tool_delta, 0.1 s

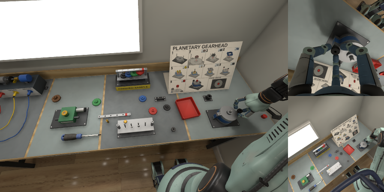R 518 608 291, -2 100 8, -100 -2 -7, 28, tips 0 -22 147, 19 10 146, -20 11 146. Base. Head -6 58. Camera 700, 0 85 53, 100 0 0

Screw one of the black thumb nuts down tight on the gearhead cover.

R500500500500502494495t500505500i497499501m504498500 B500500500
